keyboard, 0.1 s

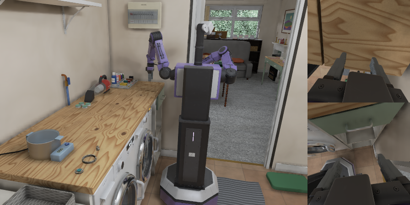R 255 594 2122, -49 87 11, 22 0 98, 94. L -24 515 2152, 0 100 1, 21 -1 98, 62. Base. Camera 1509, 0 33 94, 100 -1 0

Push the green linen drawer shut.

esc
